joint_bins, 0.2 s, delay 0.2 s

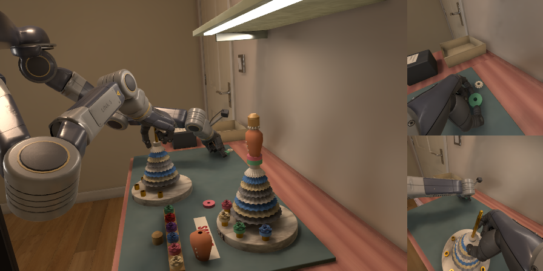R joints 42 59 -85 116 49 -65 58, 423 9 1011, -14 40 -90, 94 34 1, 20, tips 15 22 124, 16 72 125, 6 44 74, -10 41 66, -21 40 59. L joints 17 51 -59 48 -2 -72 122, 690 257 851, 45 -8 -89, -17 -98 0, 15, tips 17 -25 107, 17 -66 108, 6 -45 63, -10 -43 56, -22 -42 51. Torso joints 630. Base. Camera 422 -805 1245, 16 95 -27, 98 -19 -7

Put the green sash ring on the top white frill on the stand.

128 128 128 128 128 128 128 55 128 128 128 128 128 128 128 128 128 128 128 128 128 128 128 128 128 128 129 128 127 127 0 128 128 128 128 128 128 128 128 128 128 128 128 128 128 128 128 128 128 128
